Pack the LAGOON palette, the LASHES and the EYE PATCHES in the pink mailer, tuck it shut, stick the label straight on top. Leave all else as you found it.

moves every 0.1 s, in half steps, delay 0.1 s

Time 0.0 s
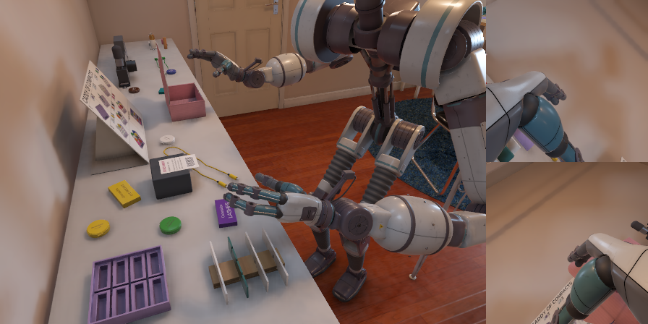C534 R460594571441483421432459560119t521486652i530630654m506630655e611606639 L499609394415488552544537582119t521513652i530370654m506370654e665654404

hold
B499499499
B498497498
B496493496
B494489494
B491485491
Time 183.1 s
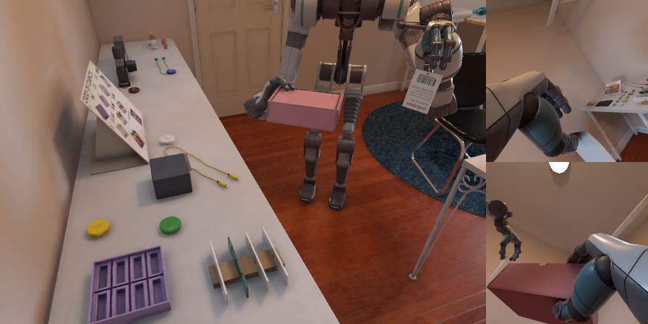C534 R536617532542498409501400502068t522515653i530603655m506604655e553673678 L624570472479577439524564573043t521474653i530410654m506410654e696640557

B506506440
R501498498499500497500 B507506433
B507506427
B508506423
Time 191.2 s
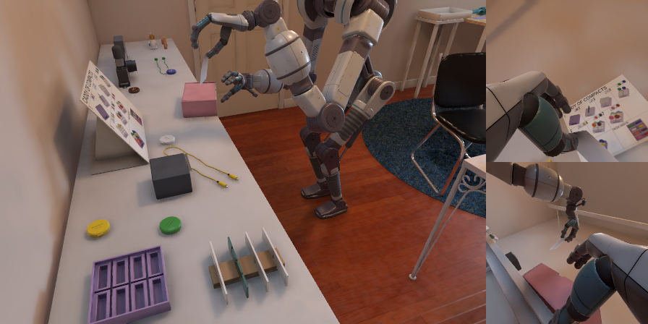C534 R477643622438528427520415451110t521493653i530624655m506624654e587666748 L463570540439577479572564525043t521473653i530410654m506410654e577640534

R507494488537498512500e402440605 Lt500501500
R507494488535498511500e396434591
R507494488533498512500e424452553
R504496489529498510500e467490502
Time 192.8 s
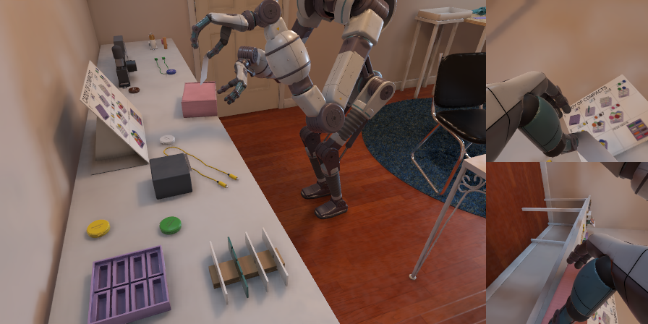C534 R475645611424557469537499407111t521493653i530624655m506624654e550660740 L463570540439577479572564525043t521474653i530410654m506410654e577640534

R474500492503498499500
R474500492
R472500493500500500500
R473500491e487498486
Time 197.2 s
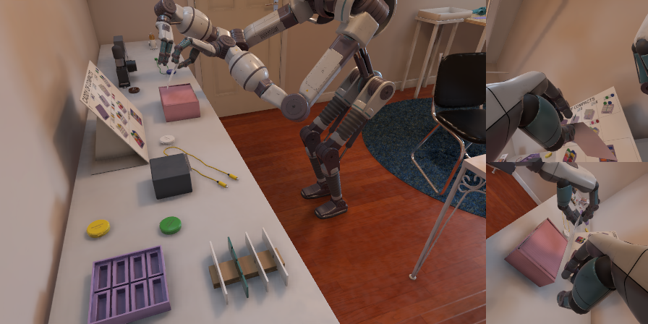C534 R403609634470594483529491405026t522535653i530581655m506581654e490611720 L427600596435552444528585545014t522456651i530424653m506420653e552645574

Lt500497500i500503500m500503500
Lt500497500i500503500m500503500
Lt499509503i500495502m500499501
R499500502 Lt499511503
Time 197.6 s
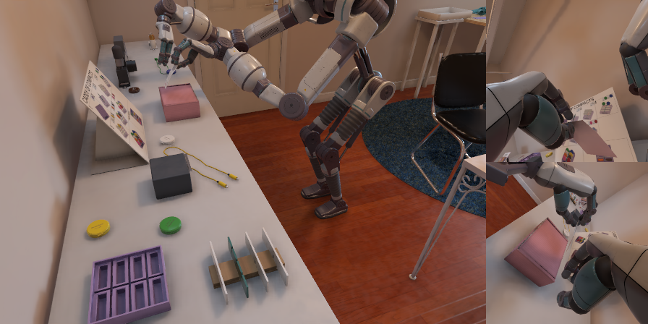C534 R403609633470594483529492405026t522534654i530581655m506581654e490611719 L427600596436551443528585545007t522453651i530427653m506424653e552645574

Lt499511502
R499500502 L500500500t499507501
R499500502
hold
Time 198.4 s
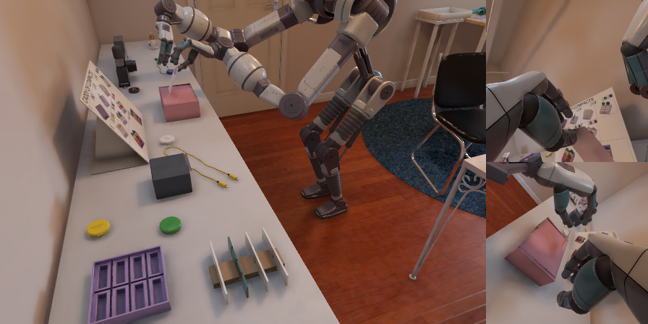C534 R403610634470594483529491405026t522534654i530581655m506581654e490611720 L427600596436552444528585545024t521466654i530422655m506422654e552645574

L502528501495498518500
L503536502494498522500t500498499
R499502497 L503532502494498522500
R503506483501500498500 L508532502497498517500t500499500
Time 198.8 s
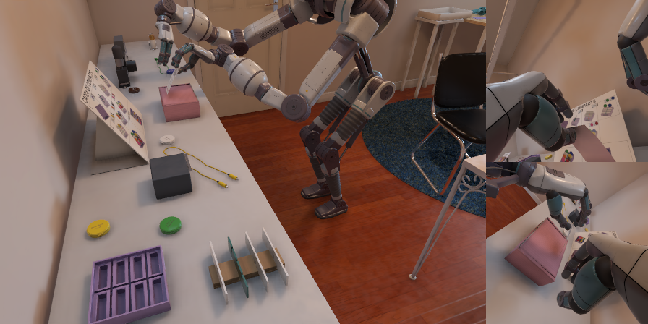C534 R403610634470594483529491405026t522534654i530581655m506581654e490611720 L427605597431542441517589543020t521463653i530422655m506422654e556648573

R507510467503500495500 L513530505500500509500t500499500e516510493
R509512459504498493500 L518528505
R510512458504498493500 L519526504
R511514460504500493500 L519528506
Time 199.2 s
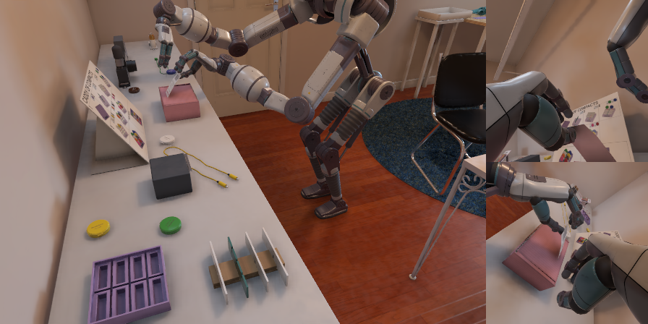C534 R405612627473595484529492405026t522534654i530581655m506581654e489610714 L430611597428537441512590542020t521462653i530422655m506422654e560650572

R510514462504500493500 L519528506
R508514461502500492500 L518528505
R509512459502500492500 L514528503
R509512459504498493500 L512528502
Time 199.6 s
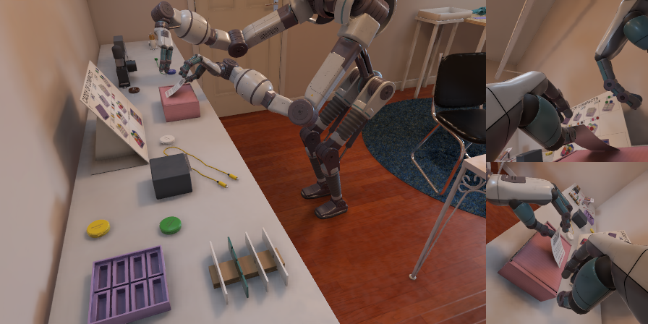C534 R407615619479597487529493404026t522534654i530581655m506581654e488609708 L434617599428537441512590542019t521462653i530422655m506422654e564653572

R508514461504498493500 L511526501e511504497
R509516459504500493500 L510526503t500500501
R510512462504500493500 L508524502
R507506476 L505516503
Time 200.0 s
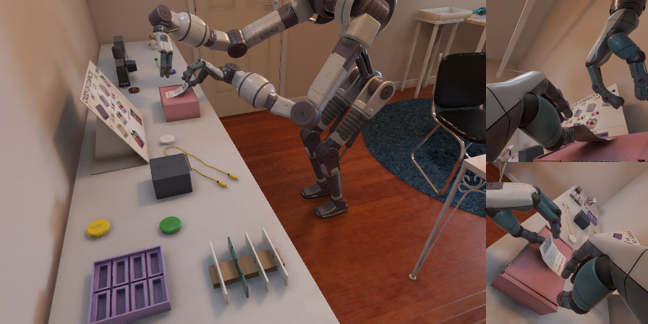C534 R409618611484598490529495404026t522534654i530581655m506581654e488608701 L436622599428537441512590542020t521462654i530422655m506422654e567654572

hold
hold
Lt500501499
hold
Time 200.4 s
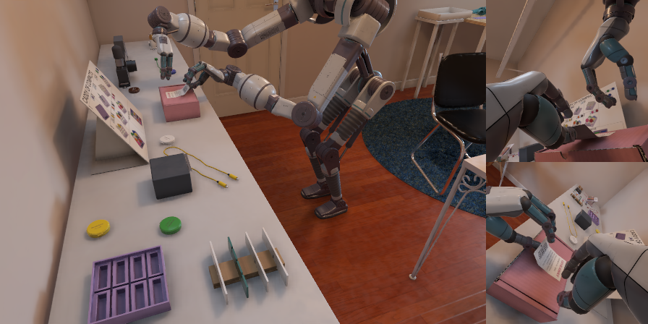C534 R410618609485598490529495405026t522534654i530581655m506581654e488608700 L436623599428537441512590542019t521462654i530422655m506422654e567654572

hold
hold
R501500498
hold
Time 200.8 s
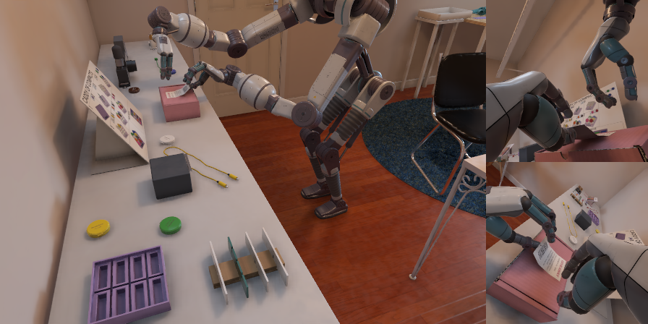C534 R410618609485598490529495405026t522534654i530581655m506581654e488608700 L436623599428537441512590542020t521463653i530422655m506422654e567654572

hold
hold
R505510480502500497500
R512518459503500495500
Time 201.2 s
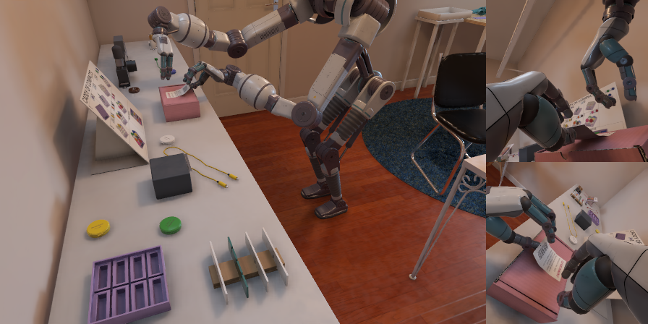C534 R410618609485598490529495404026t522534654i530581655m506581654e488607699 L436623599428537441512590542020t521463653i530422655m506422654e567654572

R517522445504500493500
R516520447504500493500 Lt501500501
R515522449504500493500 L500498500
R515524453503500495500 Lt500499500
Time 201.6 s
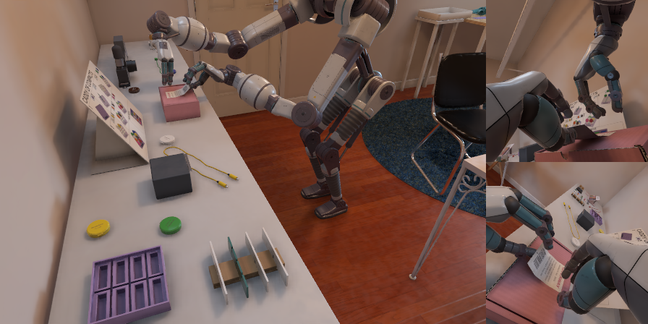C534 R414622598490599493529496404026t522534654i530581655m506581654e488607691 L436623599429537441512590542021t522463654i530422655m506422654e567654572

R510526466502500497500
R505528482
R501526494
R501522498
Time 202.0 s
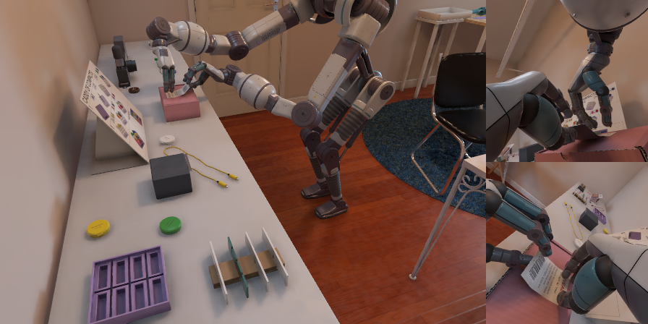C534 R416628592493600495529497404026t522534654i530581655m506581654e489608687 L436623600428537441512590542020t522462653i530422655m506422654e567654572

R500518500 Lt499500500
R502518501
R500518500
hold
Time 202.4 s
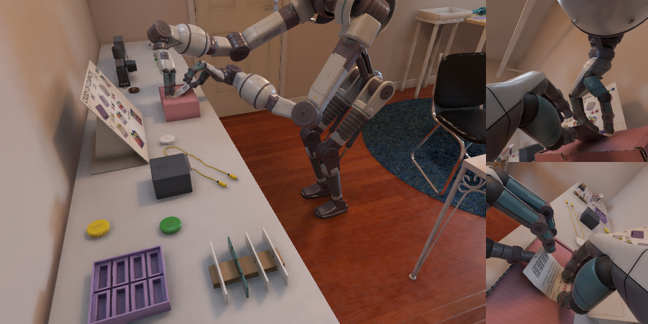C534 R416630592492600495529497404026t520535653i530581655m506581654e489609687 L437623600428537441512590542020t522462653i530422655m506422654e567654572

R498518499t501500500
hold
L498502499
L500502500
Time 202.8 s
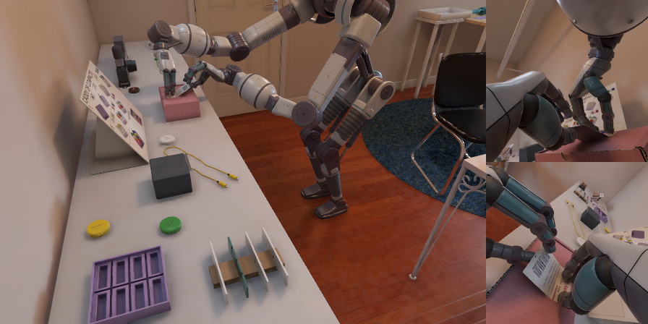C534 R416630592492600495529498404026t521535653i530581655m506581654e489608687 L437623600428537441512590542020t521462653i530422655m506422654e567654572

L502502501
Rt502500500 L504502500
L504502500
L504502500t499498499
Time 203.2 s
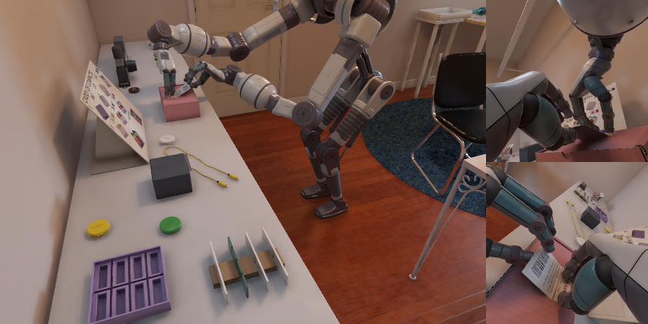C534 R416630592492600495529498404026t521535653i530581655m506581654e489608687 L437623600428537441512590542021t522464654i530422655m506422654e568655572

L505500503
Rt502500501 L507500504
L507500504t498496499
Rt501500501 L507500504500500500500
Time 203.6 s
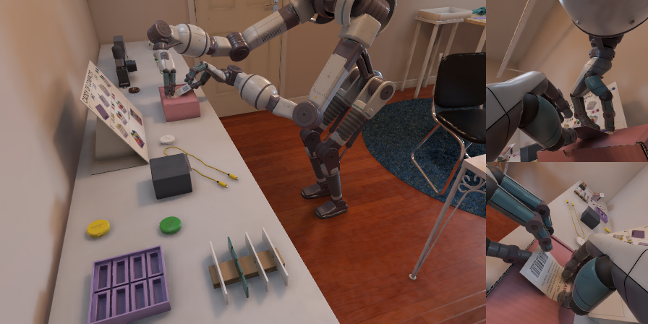C534 R416630592492600495529498404025t522535653i530581655m506581654e489608687 L438624600429537441512590542022t522464654i530422655m506422654e568655572

L508500502t498496499
Rt500499501 L508500502
L506500501t499498500
L502504501t501501500
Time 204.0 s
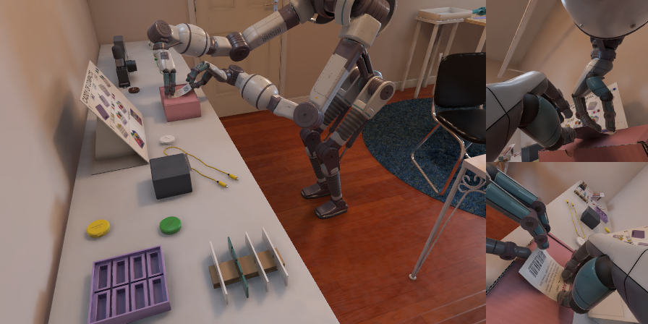C534 R416630592492600495529498404025t522536653i530581655m506581654e489608687 L440623601428537441511590542018t520461653i530422655m506422654e569656572

L502506501
Rt500498500 L503504502
L503502499
L500502500
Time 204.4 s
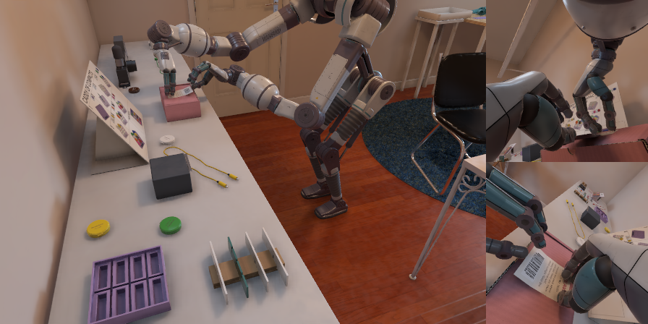C534 R416630592492600495529498404025t522536653i530581655m506581654e489608687 L441623601428537441511590542019t521462653i530422655m506422654e570656572

hold
hold
hold
Rt499498501
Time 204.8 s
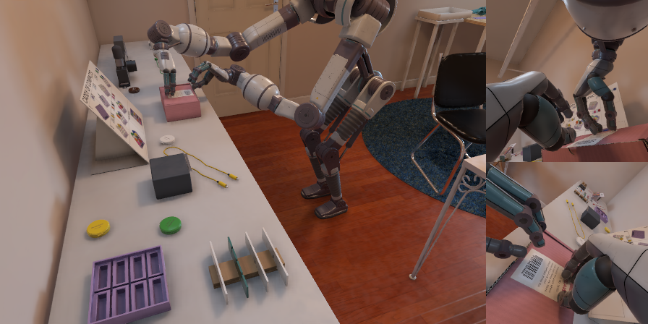C534 R416630592492600495529498404025t522535653i530581655m506581654e489608687 L441624601428537441511590542019t521462653i530422655m506422654e570656572

Rt499497501 L495504497
hold
hold
hold
L522494501t500504500i500496500m500496500e511504488
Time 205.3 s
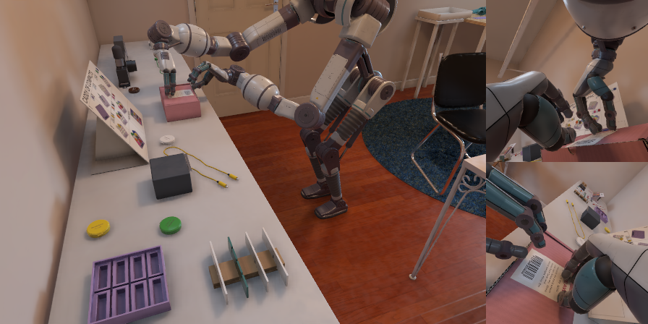C534 R416630592492600495529498404025t522535653i530581655m506581654e489608687 L441624601428537441511590542019t521462653i530422655m506422654e570656572

L548484500t500503500i500498500m500498500e525508480
R502514501 L557480489501504494500t500505500i500496500m500495500e537510468
R508512502498498499500 L549480475502510488500t500507500i500494500m500493500e541506456
R518512505t500497500 L541484459504514481500t500509500i500491500m500491500e544498438
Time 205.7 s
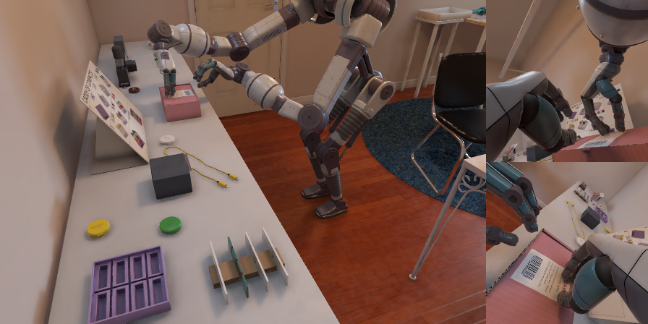C534 R417630592492600495529498404026t520535653i530581655m506581654e489609688 L450620600428539443515589542028t521466653i530418655m506417654e577658566

R526512508 L538482445505518475500e547490425
R529510510 L536482440505522471500e547484416
R531510511t505498501 L536482440505524471500e545476413
R531510511t506499501e507518532 L534482439507524472500e541468411
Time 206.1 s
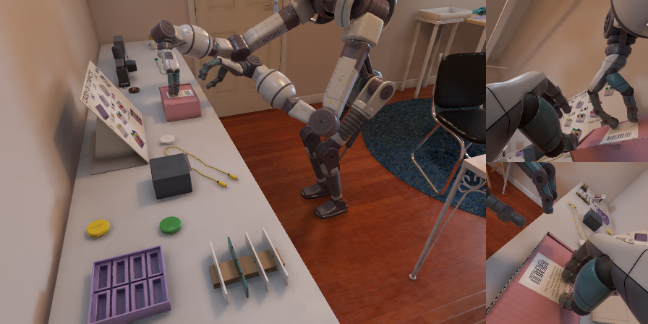C534 R422630594492600495530497405027t518533653i530581655m506581654e492614692 L459618589430554454537583542043t521474653i530410655m506410654e587655549

R529510510t506499501e501508542 L534480439507522472500e537460411
R528510511e503510539 L534482439508522470500e535454410
R531510511t505500500 L532482440508524470500e535446410
R532512509t505500500 L533482438508524470500e536438408
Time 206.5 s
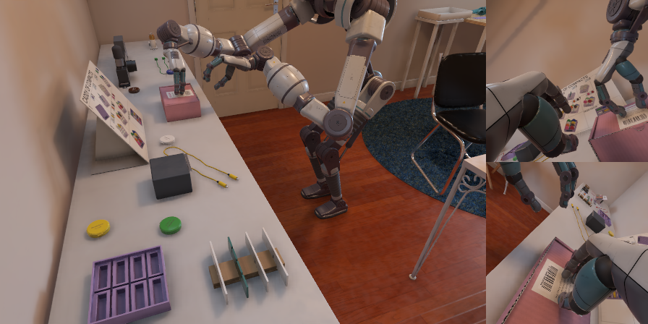C534 R428630596491599495530497405027t520533653i530581655m506581654e492616699 L466615578436570469560571537044t521474653i530410655m506410654e595645530

R532510509 L533484438505522471500e536430408
R531510511 L533484438506522469500
R527510509t504500501 L530484443507522472500
R518510505 L518488464505514482500
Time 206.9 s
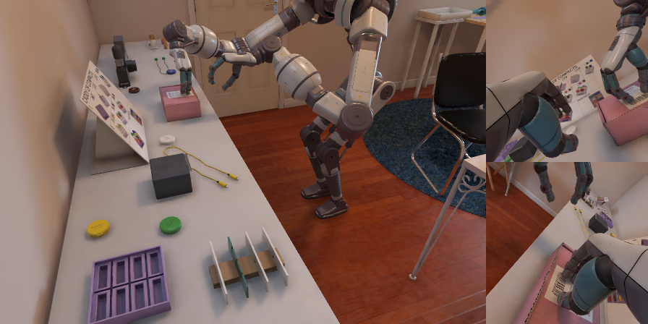C534 R434630597492599494530497405026t521534653i530581655m506581654e494619702 L474611565448584481579555528044t521474653i530410655m506410654e603630512

L507496488
R501510503
Rt504500500 L497502501501500498500
hold
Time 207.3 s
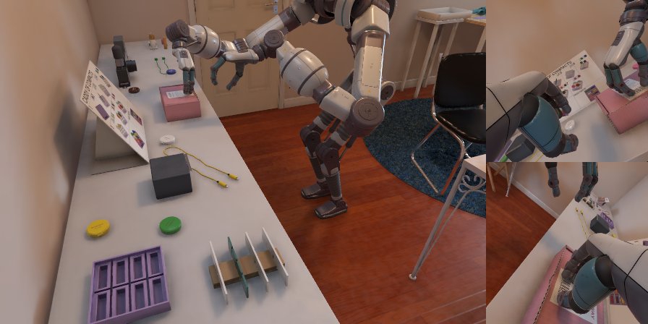C534 R436630598492600495530497405025t522535653i530581655m506581654e494620703 L476611563452586485583550526044t521474653i530410655m506410654e604628510

hold
hold
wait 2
Rt503499501 L500500500
hold
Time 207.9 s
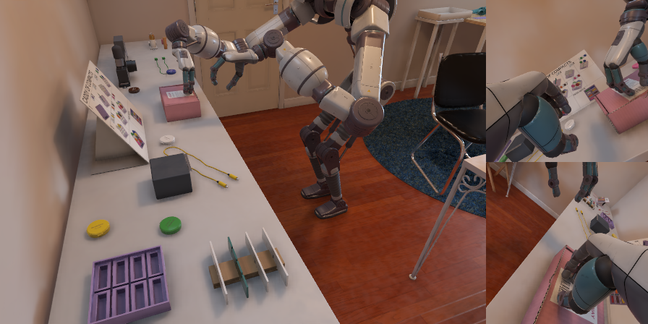C534 R436630598492600495530497405025t522535653i530581655m506581654e494620703 L476611563452587485583550526044t521474653i530410655m506410654e604628510

hold
Rt503498500
hold
R500498500
R500478500
R498458515497500501500t500495500i500504500m500504500
R495448541495500504500t498493500i500507500m500507500
R490450570496500507500t497492500i500509500m500509500
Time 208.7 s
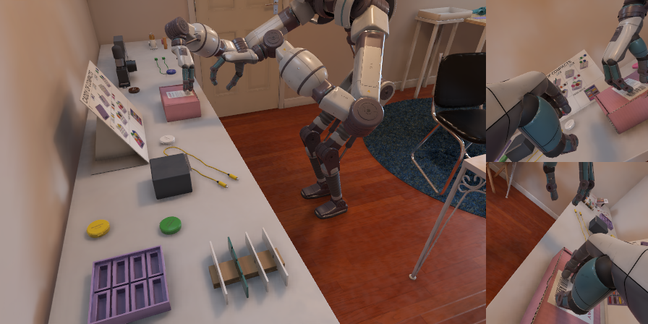C534 R435625600492599494530496405031t524531653i530583655m506584654e493618705 L476611563452587485583550526044t521474653i530410655m506410654e604628510

R485454588495502509500
R483456596494502510500
R484458597494500510500
R484458597494500510500
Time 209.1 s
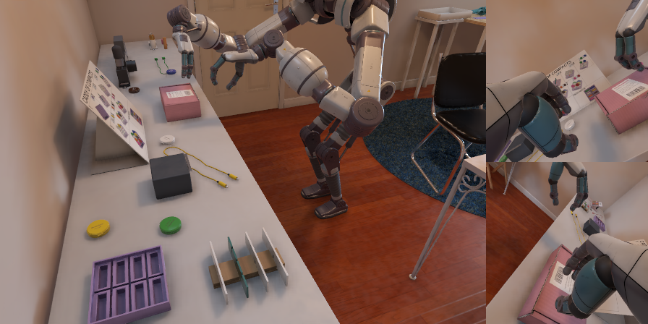C534 R432615618484598489529494405045t522525653i530591655m506591655e494617720 L476611563452587485583550526044t521474653i530410655m506410654e604628510

R485456595494500510500
R485456595496500511500
R484456597497500510500
R483458596495502509500
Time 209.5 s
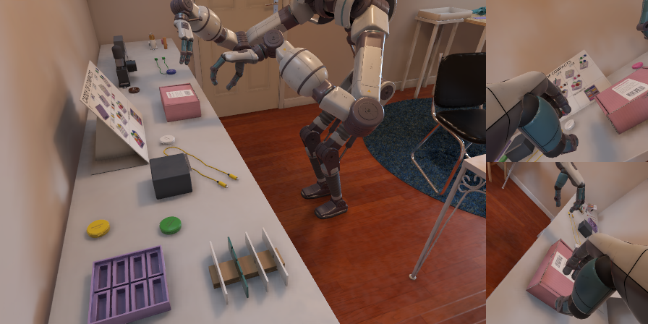C534 R428606638476596485530493405046t521525653i530591655m506591655e496615735 L476611563452587486583550526044t521474653i530410655m506410654e604628510

R483456596494502510500
R488466574495500509500
R494482538
hold
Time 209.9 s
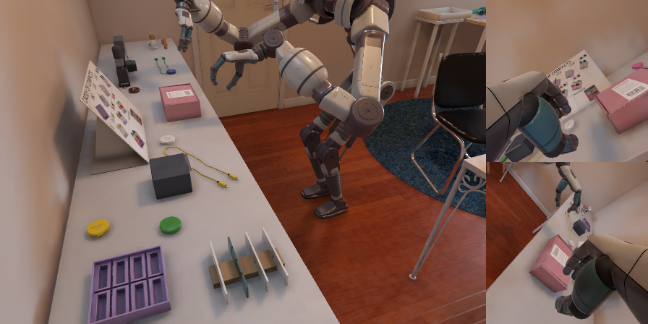C534 R424598655470593481530491405046t521525653i530591655m506591655e499613744 L476610563452587485583550526044t521474653i530410655m506410654e604628510

hold
hold
hold
hold
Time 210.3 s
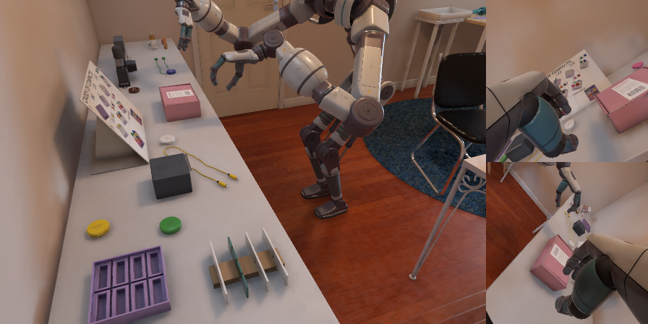C534 R424598655470594482530491405046t521525653i530591655m506591655e498613744 L476611563452587485583550526044t521474653i530410655m506410654e604628510

R499500502
hold
hold
hold
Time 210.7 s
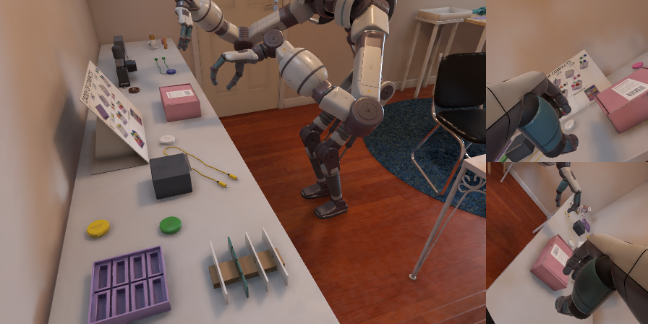C534 R424598655470594482530491405046t521525653i530591655m506591655e498613744 L476611563452587485583550526044t521474653i530410655m506410654e604628510

hold
hold
hold
hold
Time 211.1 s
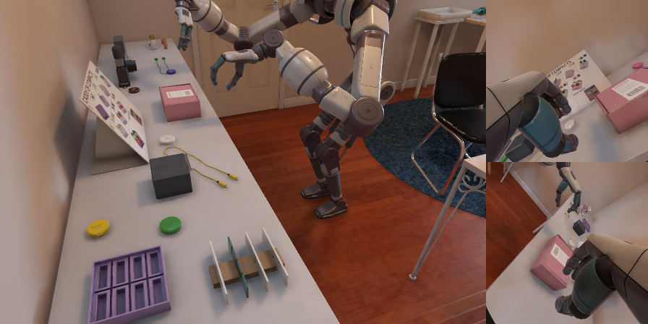C534 R424598655470594482530491405046t521525653i530591655m506591655e498613744 L476611563452587485583550526044t521474653i530410655m506410654e604628510

hold
hold
hold
hold
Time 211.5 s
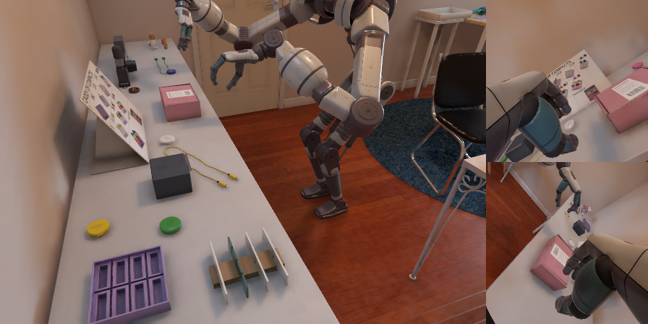C534 R424598655470594482530491405046t521525653i530591655m506591655e498613744 L476611563452587485583550526044t521474653i530410655m506410654e604628510

done
